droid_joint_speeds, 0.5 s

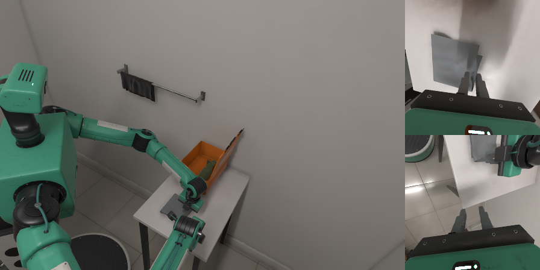R joints 74 71 -81 118 79 -61 -83, 556 -314 160, 33 27 -90, 69 59 43, 31. L joints 70 -6 -86 60 -107 95 -74, 590 -114 41, -11 14 -98, 62 -76 -18, 16. Torso joints 655. Base. Camera 312 -755 1063, 35 71 -61, 93 -36 10

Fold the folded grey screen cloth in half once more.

[0.00, 0.00, 0.00, 0.00, 0.00, 0.00, 0.00, 0.72, 0.01, 0.26, 0.05, 0.58, -0.04, -0.05, 0.28, 0.92, 0.000, 0.000, 0.000, 0.000]
